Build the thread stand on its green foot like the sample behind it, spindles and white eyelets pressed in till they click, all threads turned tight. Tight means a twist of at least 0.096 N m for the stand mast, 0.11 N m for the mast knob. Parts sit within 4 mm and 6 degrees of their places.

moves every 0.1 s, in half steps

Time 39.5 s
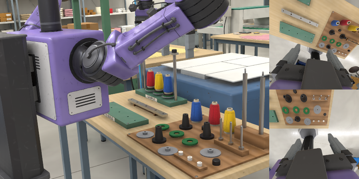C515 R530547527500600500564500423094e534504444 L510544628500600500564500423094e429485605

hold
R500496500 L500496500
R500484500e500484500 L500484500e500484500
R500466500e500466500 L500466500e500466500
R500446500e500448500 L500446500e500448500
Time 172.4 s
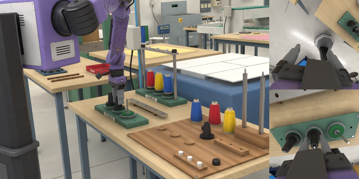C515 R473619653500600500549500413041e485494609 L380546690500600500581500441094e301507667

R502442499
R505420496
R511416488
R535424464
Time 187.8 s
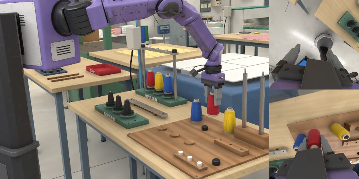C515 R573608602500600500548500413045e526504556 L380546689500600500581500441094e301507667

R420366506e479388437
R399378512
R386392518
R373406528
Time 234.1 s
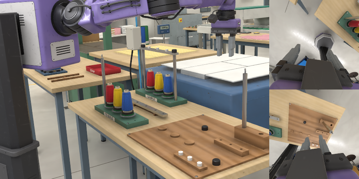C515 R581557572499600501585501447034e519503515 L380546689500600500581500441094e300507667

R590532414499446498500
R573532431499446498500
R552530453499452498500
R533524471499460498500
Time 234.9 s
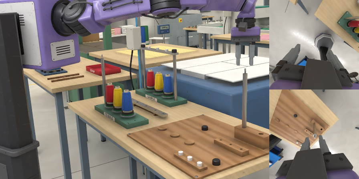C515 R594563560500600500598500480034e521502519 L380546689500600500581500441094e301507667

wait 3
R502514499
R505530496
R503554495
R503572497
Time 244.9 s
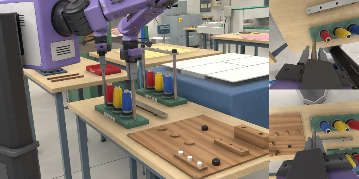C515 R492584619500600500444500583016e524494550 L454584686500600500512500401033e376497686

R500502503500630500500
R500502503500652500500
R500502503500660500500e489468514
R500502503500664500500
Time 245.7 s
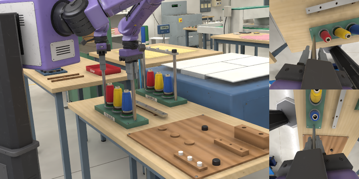C515 R492584619500600500580500560016e521485554 L453584686500600500512500401033e376497686

R500502503500664500500e476458525
R500502503500664500500
R500502503500666500500e470454530
R500502503500666500500
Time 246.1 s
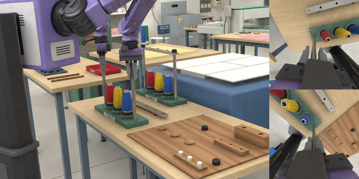C515 R491584619500600500598500482016e517478557 L453584686500600500512500401033e376497686

R500502503500666500500e461452534
R500502503500664500500
R500502503500664500500e450450540
R500502503500664500500
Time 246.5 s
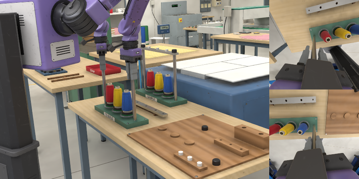C515 R491584619500600500552500415016e511470562 L453584686500600500512500401033e376497686

R501502502500664500500e441450545
R501502502498658501500
R501502502500620500500
hold
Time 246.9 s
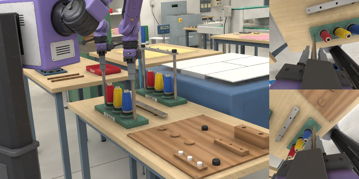C515 R491584619500600500476500403016e502463568 L453584686500600500512500401033e376497686

hold
hold
hold
hold
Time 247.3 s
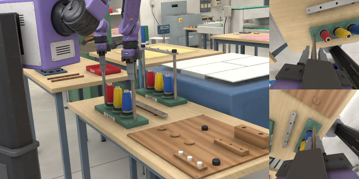C515 R491584619500600500462500408016e500462570 L453584686500600500512500401033e376497686

R500504500499500498513 L500500500500502500495
hold
hold
R500500500
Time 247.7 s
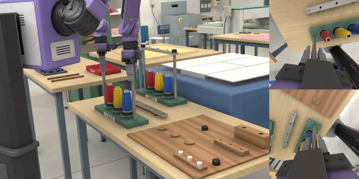C515 R492584619500600500462500408029e500462570 L454584687500600500511500401028e376497686

R500500500500492500500 L500500500500496500500
R500500500500456500500e528518480 L500500500500482500500
R500500500500412503500 L500500500500464500500
R500500500500374503500 L500500500500450500500
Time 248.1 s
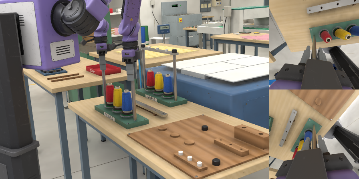C515 R491584619500600500476500403029e502463569 L453584687500600500517500402028e376496686

R500498500500354500500e560550456 L500500500500442500500
R500498500500346500500 L500498500502438499500
R500498500500344500500 L500500500500438500500
R501500502500344500500e548554464 L500500500500438500500e506484492
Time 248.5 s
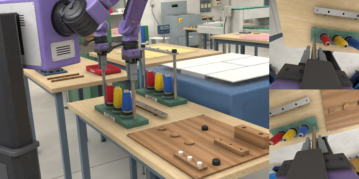C515 R491584619500600500549500413029e511470563 L454584687500600500546500411028e377493685

R501500502500344500500 L500500500500438500500
R501500502500344500500e542554466 L500500500500438500500
R502500499500344500500 L500498500500438500500
R500500500500344500500 L500498500500438500500e506484492
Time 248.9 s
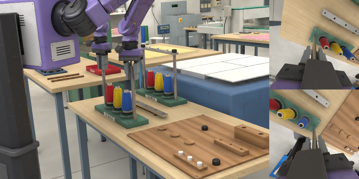C515 R491584619500600500597500474029e517478558 L454584687500600500571500430028e379491683

R500500500500344500500 L500500500500438500500
R500498500500344500500e524546475 L498500501500436500500
R500498500500344500500 L500500500500436500500
R500500500500344500500 L500500500500438500500
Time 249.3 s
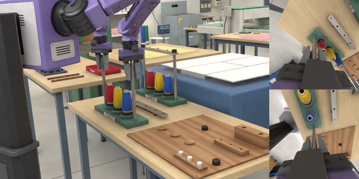C515 R491584619500600500586500551029e520485554 L453584687500600500590500456028e380488682

R500500500501344502500e516540482 L499500498500438500500
R500500500500342500500 L500500500500438500500
R500500500500342500500e516540482 L500500500500438500500e510484490
R500500500500342500500 L500500500500438500500
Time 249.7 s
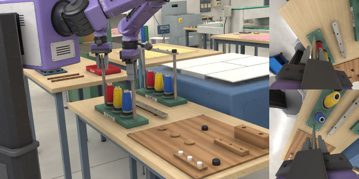C515 R491584619500600500524500597029e523490552 L453584687500600500599500487028e382485680

R500500500500344500500 L500498500500438500500
R500500500500344500500e510532487 L500500500500438500500
R502500499500344500500 L500500500500438500500
R500498500500344500500 L500500500500438500500e510486487
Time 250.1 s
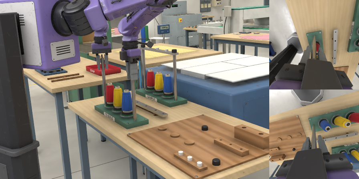C515 R491584619500600500447500585029e524495550 L454584687500600500598500519028e384483678

R500498500500344500500 L500500500500438500500
R500498500500342500500e507528489 L498500501500438500500
R500500500500350500500 L498500501500440500500
R500500500500386500500 L500498500500456500500
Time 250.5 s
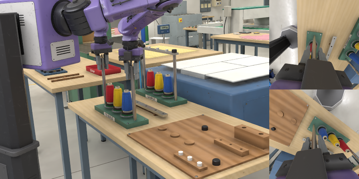C515 R491584619500600500402500522029e525498549 L454584687500600500587500548028e386481676

hold
L500498500500488500500
R500500500500488500472 L500500500500496500472
hold
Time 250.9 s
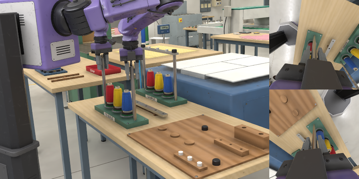C515 R492584619500600500400500493017e526500548 L454584687500600500581500558028e387480675

R499500498
hold
hold
hold
R500500500500508500500 L500500500500508500500
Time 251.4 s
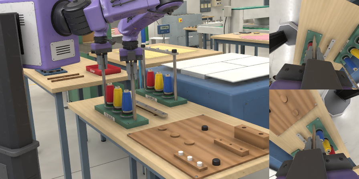C515 R491584619500600500400500492016e526500548 L453584687500600500581500558015e387480675

R500500500500546500500 L500500500500544500500e487514513
R500500500500590500500 L500500500500586500500
R500500500500626500500 L500500500500624500500e471536534
R500500500500646500500e495478507 L500500500500644500500
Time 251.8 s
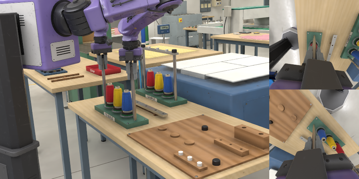C515 R491584619500600500403500524016e525498549 L453584687500600500595500530015e384482677

R500500500500654500500 L500500500500652500500
R500500500500658500500 L499500498500654500500e470546532
R499500498500658500500e494474508 L499500498500654500500
R499500498500658500500 L499500498500654500500
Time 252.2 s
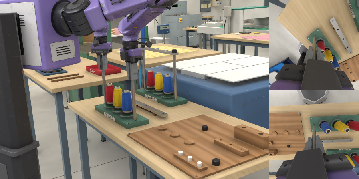C515 R492584619500600500448500586016e524494550 L454584687500600500589500455015e380489682

R497500500500658500500e492474512 L499500498500654500500e476546525
R498500501500658500500 L499500498500656500500
R498500501500660500500 L499500498500656500500
R498500501500660500500e487466516 L499500498500656500500e481544518
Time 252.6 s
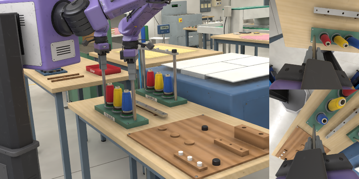C515 R492584619500600500525500597016e523490551 L454584687500600500531500405015e377495685

R498500501500660500500 L500500500500656500500
R498500501500658500500e484466518 L498500501500654500500e481546515
R498500501500658500500 L498500501500654500500
R500500503500658500500e479460522 L498500501500654500500e485542510
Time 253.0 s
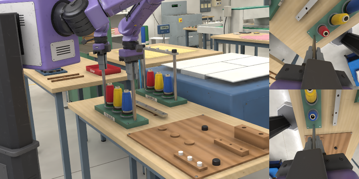C515 R492584619500600500587500549016e521484554 L454584686500600500455500411015e374501687

R500500503500658500500 L498500501500656500500
R500500503500658500500e475458526 L498500501500656500500e488540507
R500500503500660500500 L498500501500656500500
R500500503500660500500e467454532 L498500501500656500500e489538506
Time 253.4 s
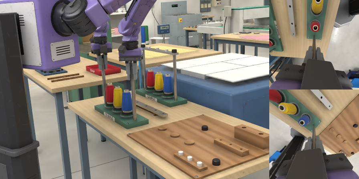C515 R491584619500600500596500471016e517478557 L454584686500600500405500470015e373507689

R500500503499660498500 L498500501500656500500
R500500503499658498500e459452536 L498500501500656500500e493538503
R501502502499658498500 L498500501500656500500
R501502502500658500500 L498500501500656500500e496538501
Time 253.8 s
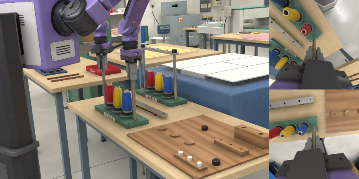C515 R491584619500600500545500411016e511471562 L453584686500600500411500546015e371512689

R501502502500658500500 L500500500500656500500
R501502502497660500500e437452546 L501500502500654500500e494536499
R500502500497660500500 L501500502500654500500
R502502499497652500500e413452558 L500500500500648500500e496532498
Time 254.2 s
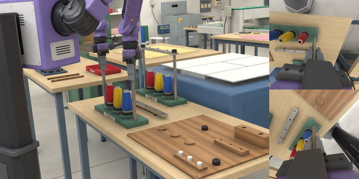C515 R491584619500600500467500406016e502463568 L453584687500600500470500595015e370517689

R502502499499614498500 L500500500500612500500
L500500500500570500500
R502502499497532500500
hold
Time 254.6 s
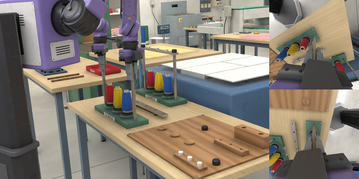C515 R491584619499600501426500432016e493458574 L453584687500600500518500598015e370520689

hold
hold
hold
R500502497497500500513 L500500500500500500512
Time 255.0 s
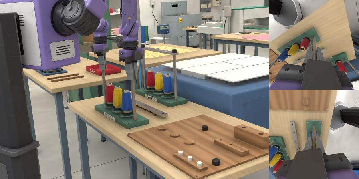C515 R491584619499600501425500434016e493458574 L453584687500600500520500598015e370520689

hold
R502500499
hold
R500498500500492500500 L500500500500492500500
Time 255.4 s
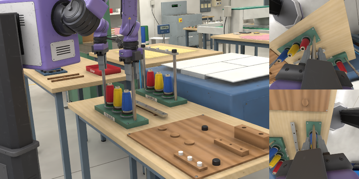C515 R492584619499600500425499434029e493458574 L453584687500600500520500598027e370520689

R500500500500456500500 L500500500500456500500
R500500500500414500500 L500500500500416500500e506484501
R500500500500378500500 L500498500500380500500
R500498500500358500500e562534459 L500500500500362500500e504476502
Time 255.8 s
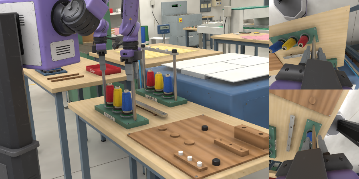C515 R491584619500600499457499410029e497460572 L453584687500600500480500598027e370518689

R500500500500350500500 L502498499500354500500
R500500500501348502500e567548453 L499500498500352500500e506472501
R501500502501348502500e563550454 L500498500500350500500
R501500502501348502500 L500500500500350500500
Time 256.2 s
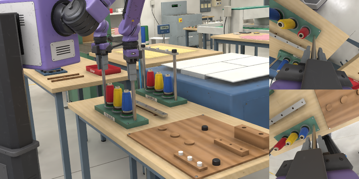C515 R491584619500600500532500405029e506466566 L453584687500600500419500558027e371514689

R501498502502348499500e552552460 L500500500500350500500e507468497
R500498500502348499500 L500498500500350500500
R500498500500348500500e545552463 L498500501500350500500e507468497
R500498500500348500500 L499498498500350500500
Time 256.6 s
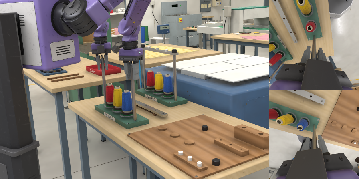C515 R491584619500600500589500455029e513473560 L453584687500600500401500486027e372508689

R500500500500348500500e536552471 L500500500500350500500e509468495
R501500502500346500500 L500500500500350500500
R500500500500346500500e528548474 L500500500500350500500e509466492
R500500500500346500500 L498498501500350500500
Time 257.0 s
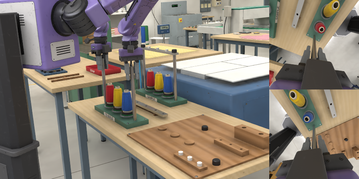C515 R491584619500600500595500531029e518480556 L454584687500600500438500422027e374503688

R500500500500348500500 L500498500500350500500e512464490
R500500500500348500500 L499498498500350500500
R500500500500348500500e518540480 L500500500500350500500e514462489
R500500500500346500500 L500500500500350500500
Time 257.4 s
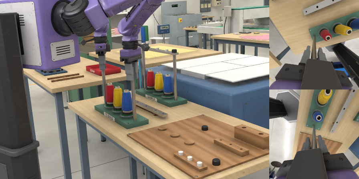C515 R491584619500600500547500589029e521486554 L453584686500600500509500400027e376498686

R501498502500346500500 L500500500499350498500e516462485
R501498502500346500500 L498498501499350498500
R500500500500348500500e511534486 L498498501500350500500e518460480
R500500500500348500500 L498498501500350500500
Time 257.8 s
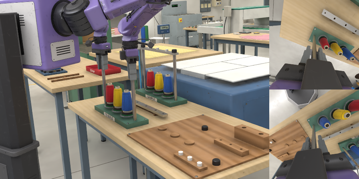C515 R491584619500600500471500596029e523491551 L453584687500600500575500434027e378492684

R500500500501348502500 L500500500500350500500e524460475
R500500500500346500500 L500500500500350500500
R500500500500346500500e508530488 L500500500500350500500e527458470
R500500500500354500500 L498498501500356500500
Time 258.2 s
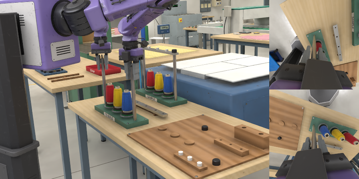C515 R491584619500600500412500548029e525496550 L453584686500600500600500505027e382485680

R500500500500390500500 L498498501500392500500
L498498501500434500500
L500500500500470500500
R500498500500488500472 L500500500500490500472
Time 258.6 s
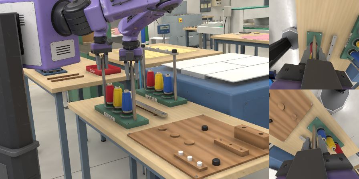C515 R492584619500600500401500512029e525498549 L453584687500600500591500541027e385481677

hold
hold
L499500498500500500500
R500500500500508500500 L499500498500506500500
R500500500500546500500 L499500498500544500500e486516514
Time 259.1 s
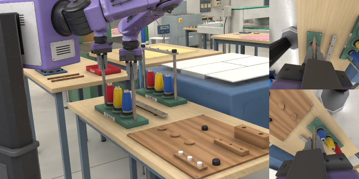C515 R491584619500600500401500511016e525498549 L453584687500600500591500541015e385481676

R500500500500590500500 L499500498500586500500
R499500498500626500500e495482504 L499500498500624500500e472540533
R499500498500646500500 L499500498500644500500
R497500500500654500500 L499500498500652500500e470546532
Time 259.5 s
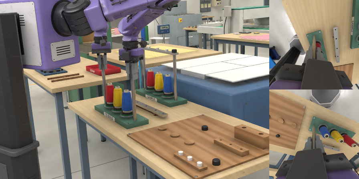C515 R492584619500600500418500558016e525496550 L454584687500600500600500494015e382485680

R497500500500658500500 L499500498500656500500
R497500500500658500500e492472512 L499500498500658500500e473548527
R497500500500658500500 L497500500500658500500
R496500501500658500500e490470513 L497500500500658500500e476548522
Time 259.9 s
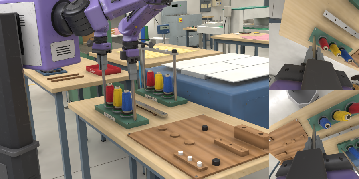C515 R492584619500600500484500599016e523491551 L454584687500600500566500425015e378492684

R497500503500660500500 L497500500500656500500
R497500503500660500500e485466517 L497500500500656500500e480546519
R497500503500660500500 L497500500500656500500
R497500503500658500500e484462521 L497500500500656500500e483544511
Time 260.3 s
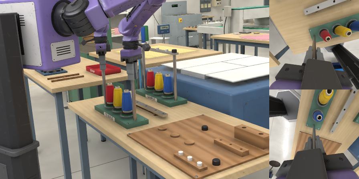C515 R492584619500600500561500580016e521486553 L454584686500600500493500400015e375498687

R497500503500658500500 L497500500500658500500
R498500504500658500500e477458526 L497500500500658500500e485544510
R498500504500660500500 L498500501500658500500
R498500504500660500500e470454530 L498500501500656500500e488542507
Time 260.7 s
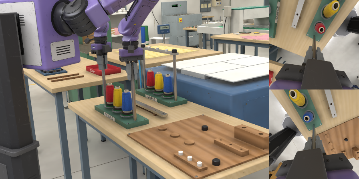C515 R492584619500600500599500512016e518480556 L454584686500600500424500435015e373504688

R498500504499660498500 L498500501500656500500
R499500506499658498500e462452533 L498500501500656500500e489540506
R501500504499658498500 L498500501500658500500
R501500504499658498500e453450538 L498500501500658500500e490538503
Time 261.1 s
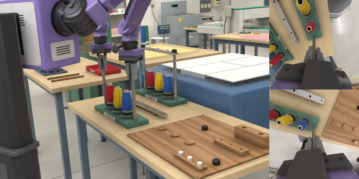C515 R491584619500600500577500437016e513473561 L453584686500600500400500508015e372510689

R501500504500658500500 L498500501500656500500
R500500503498660501500e443450544 L498500501500656500500e491536502
R501500502498660501500 L498500501500656500500
R501500502497660500500e435454547 L498500501500656500500e494536499
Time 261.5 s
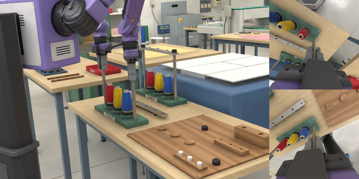C515 R491584619500600500508500400016e505465567 L453584686500600500436500577015e371515689

R501500502497658500500 L498500501500656500500
R500500500497658500500 L498500501500654500500e499534498
R502502499497652500500e404460563 L498500501500648500500
R502500499499614498500 L500500500500612500500
